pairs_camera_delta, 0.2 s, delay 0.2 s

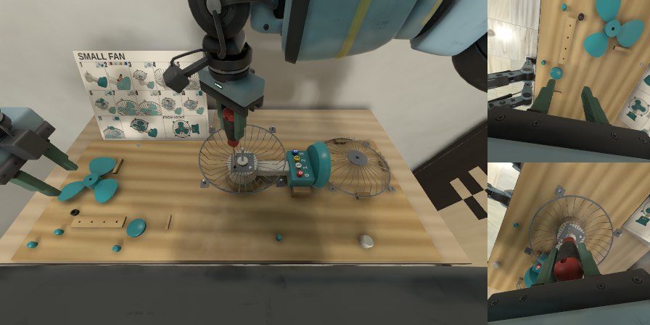R -25 -73 370, -2 58 81, -72 -57 39, 33. L -352 29 333, 0 58 81, 1 -81 58, 46. Base. Head 0 55. Camera 516, 0 -58 -82

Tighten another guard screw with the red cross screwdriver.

R: position x=+0 y=-2 z=-3 rotation rx=+0.1 ry=+0.9 rz=+1.1 grip=-33 | L: position x=+0 y=+0 z=+0
